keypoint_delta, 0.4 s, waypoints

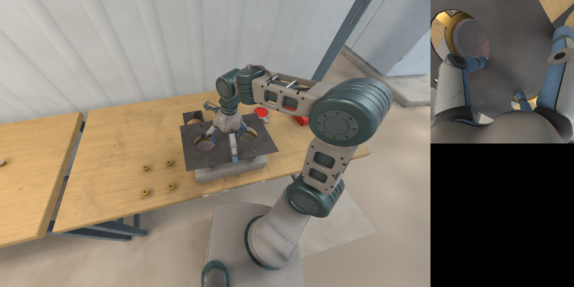R 48 538 400, 0 100 -2, 97 1 24, 89, tips 0 -53 157, 118 0 143, 0 55 157, -120 0 142. Base. Head 7 55. Camera 686, 0 82 57, 100 0 0

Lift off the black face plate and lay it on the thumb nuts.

R374480445531501475468499538t500525494i493500505m500461489r507500505 B500500500 E500500
